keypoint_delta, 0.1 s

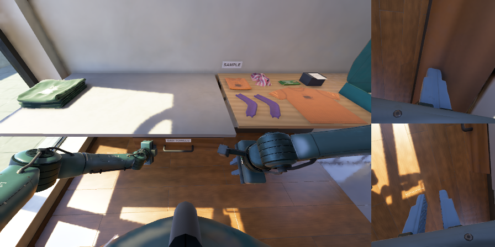R 165 427 259, -10 93 37, 0 -37 93, 21. L -177 625 511, 12 57 81, 0 -82 58, 0. Base. Head 0 41. Camera 1337, 0 66 75, 100 0 0

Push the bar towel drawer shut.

R500500500 L498500505498496503498504497 B500500500 E500500
